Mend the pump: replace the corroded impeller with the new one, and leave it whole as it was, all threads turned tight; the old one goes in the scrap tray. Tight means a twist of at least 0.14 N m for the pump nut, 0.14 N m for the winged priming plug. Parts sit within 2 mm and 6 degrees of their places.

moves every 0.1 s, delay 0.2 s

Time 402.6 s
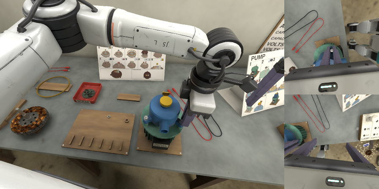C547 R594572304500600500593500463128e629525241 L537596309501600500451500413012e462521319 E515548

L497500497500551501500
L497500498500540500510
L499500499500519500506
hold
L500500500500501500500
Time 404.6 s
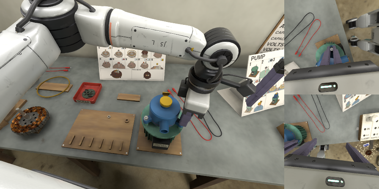C547 R594572305500600500593500463128e629525241 L536596310500600500437500422012e461522319 E515548

L499500499500522500500
hold
hold
L500500499500501500510
L500500499500501500505
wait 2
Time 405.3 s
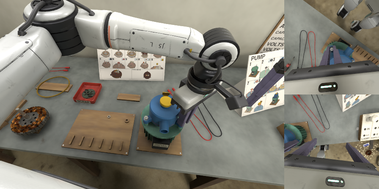C547 R594572304500600500593500463128e629525241 L535596310500600500417501444013e461523319 E515548

hold
hold
L500498501500500500505
L500488501
L500474501
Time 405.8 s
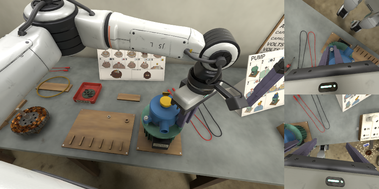C547 R594572305500600500593500463128e629525241 L535596309500600500417500444018e461523319 E515548

L497459501
L491452504500498500500
L473463511500486500500e475477499
L455480519500474501500
L446493523499470500500
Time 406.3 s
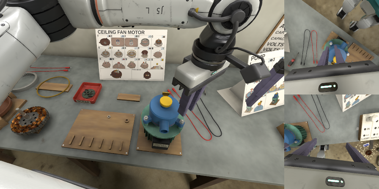C547 R594572305500600500593500463128e629525241 L530576312501600501422501437023e454512319 E515548

L444498523499470500500
L443500523500470501500
L443501523500470501500
L443501524499470501500
L444501524499471501500e452502485
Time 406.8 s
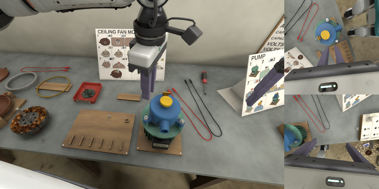C547 R594572305500600500593500463128e629524241 L499574325501600501470501405023e424512318 E515548

L445506523500470501500
L447513522500468501500
L452525520500471501500
L459537517500477501500
L472548512500487500500
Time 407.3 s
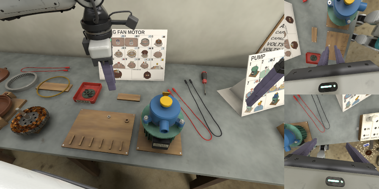C547 R594572305500600500593500463128e629525241 L469581338501600500528500404023e400517309 E515548

L485556507501496500500e491519497
L493560503
L498559501
L500555500
L501548500
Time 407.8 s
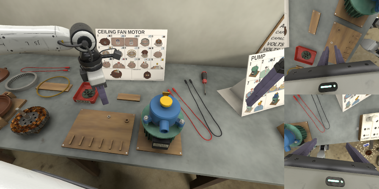C547 R594572304500600500593500463128e629524241 L461611341500600500539500408023e395529308 E515548

L501536500
L500524500
L500512500
hold
hold
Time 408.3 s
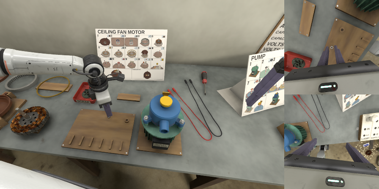C547 R594572305500600500593500463128e629524241 L461629341500600500539500408023e397536310 E515548

hold
L501508501500501500500
L502516502e506503504
L502517501500501500500
L501513500500501500500
L500508500
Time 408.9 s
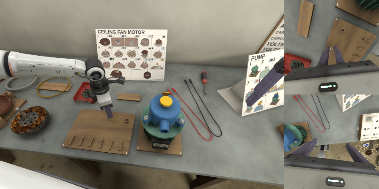C547 R594572305500600500593500463128e629524241 L461633342500600500538500407023e399538311 E515548

L500502500
hold
hold
hold
L500500500500500500477
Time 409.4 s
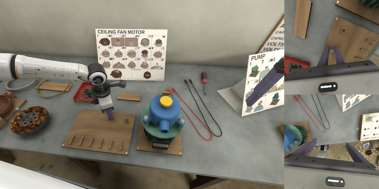C547 R594572305500600500593500463128e629524241 L461636341500600500537500407023e399539311 E515548

hold
hold
hold
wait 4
L500487500500498500500
L500472500500495500500
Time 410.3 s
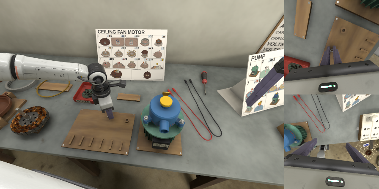C547 R594572305500600500593500463128e629524241 L461636341500600500537500407012e399539311 E515548

L500457501500491500500
L500446500500487500500
L500440500499485500500
L501439500499485501500e497476496
L505439500499483501500e503474499
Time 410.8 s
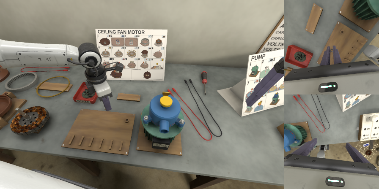C547 R594572305500600500593500463128e629524241 L461611342501600501554500416012e395530308 E515548

L511440500499482500500e509474502
L523446500499480500500
L536453500500479501500
L548466500500480501500
L556478500500481500500
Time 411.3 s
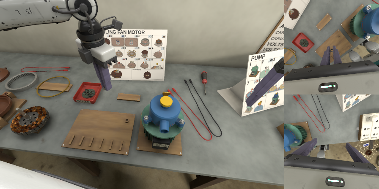C547 R594572305500600500593500463128e629524241 L472580342500600500581500441012e403516311 E515548

L560489501500482499500
L561496501500483499500e555489512
L562500501501484499500
L561502501501485499500
L554510500501487499500
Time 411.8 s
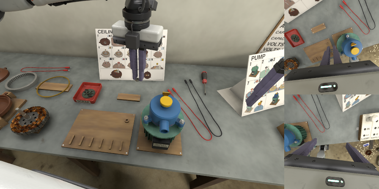C547 R594572305500600500593500463128e629524241 L508574341499600499597500474012e433509318 E515548

L543519501501489499500
L525530501501493499500
L508537501
L500532501
L499522501
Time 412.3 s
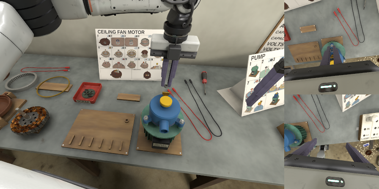C547 R594572305500600500593500463128e629524241 L523586341500600500599500488012e451515320 E515548

L500511500
hold
hold
L499504500
L499508500
L500509500
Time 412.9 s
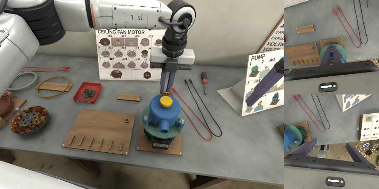C547 R594572305500600500593500463128e629524241 L523592341500600500599500488012e451518321 E515548

L500507500
hold
hold
L501501500500520500500
L503501499500539500500
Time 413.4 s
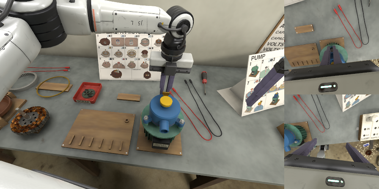C547 R594572305500600500593500463128e629524241 L523595341500600500599500488012e451519321 E515548

L503501499500545500500
L503501498500545500500
L502501498500545500500
L502501498500542500510
L501501499500526500506
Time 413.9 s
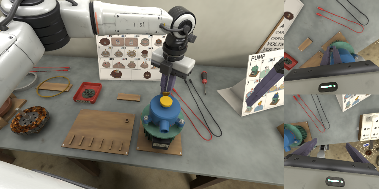C547 R594572305500600500593500463128e629524241 L525595341500600500566500425012e452522321 E515548

L500501500500509500500
hold
L500500500500496500500
L499500501500476500500e500494499
L498499503500456500500
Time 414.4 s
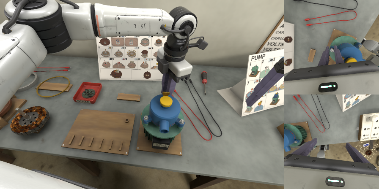C547 R594572304500600500593500463128e629524241 L525596340500600500539500408018e452522321 E515548

L497499503500447500500
L496500502500446500500
L496500502500446500500
L496499501500445500500
L496499499500445500500
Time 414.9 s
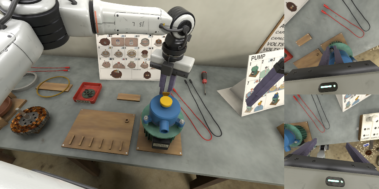C547 R594572305500600500593500463128e629525241 L523596341500600500598500480018e451519321 E515548

L496500499500446500500
L496500498500446500500
L497499498500450500482e499491498
L498500498500469500500
L500500499
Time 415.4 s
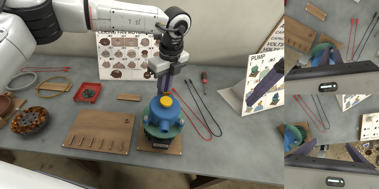C547 R594572304500600500593500463128e629525241 L521595341500600500574500567018e450515320 E515548

hold
L500500500500500500500
hold
L500500500500504500500
L501500501500523500500
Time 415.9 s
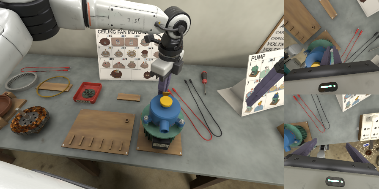C547 R594572305500600500593500463128e629524241 L521595340500600500561500580012e450515320 E515548

L502500502500543500500
L503500502500553500500
L504500501500554500500
L504500501500554500500
L504500500500555500500
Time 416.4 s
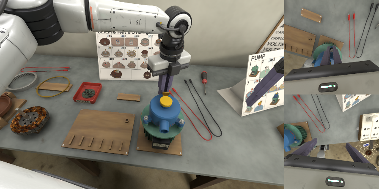C547 R594572304500600500593500463128e629524241 L522595341500600500599500515012e451518321 E515548

L504500499500555500500
L503500498500554500500
L503500497500554500500
L502500497500550500510e502501500
L501500498500531500506
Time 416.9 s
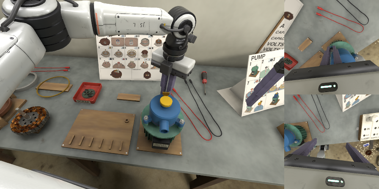C547 R594572305500600500593500463128e629524241 L525595340500600500555500416012e452522321 E515548

L500500500500511500500
hold
hold
hold
L500500500500496500500
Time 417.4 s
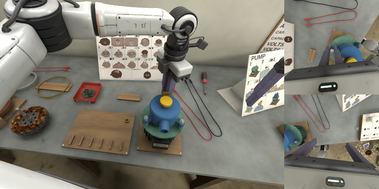C547 R594572305500600500593500463128e629524241 L525595340500600500538500408018e453522321 E515548

L499500501500476500500
L498499503500456500500
L497499503500447500500
L496500502500446500500
L496501501500446500500
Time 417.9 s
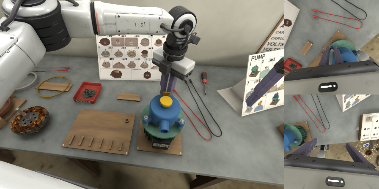C547 R594572305500600500593500463128e629524241 L524595341500600500587500451018e452521321 E515548

L496500501500446500500
L496500500500446500500e498492499
L496500498500445500500e498489498
L497500498500445500500
L497499498500450500482
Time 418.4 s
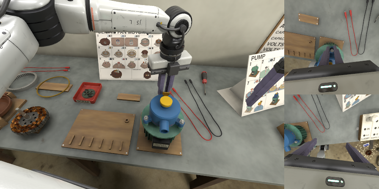C547 R594572305500600500593500463128e629524241 L522595341500600500591500542018e450517320 E515548

L498500498500469500500
hold
hold
hold
L500500500500500500500
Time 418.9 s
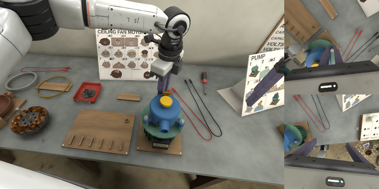C547 R594572304500600500593500463128e629524241 L521595340500600500561500580012e450515320 E515548

L500500500500504500500
L501500501500523500500
L503500502500544500500
L504500502500553500500
L504500501500554500500
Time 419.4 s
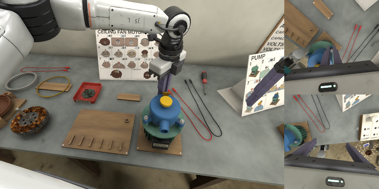C547 R594572304500600500593500463128e629524241 L522595341500600500584500554012e450516320 E515548

L504500500500554500500
L504500500500554500500
L504500499500554500500
L503500498500554500500
L503500497500555500500
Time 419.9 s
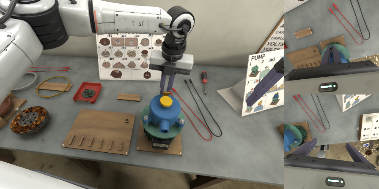C547 R594572305500600500593500463128e629524241 L524595341500600500584500445012e452521321 E515548

L502500497500551500500
L501500498500531500500
L500500499500510500500
hold
hold
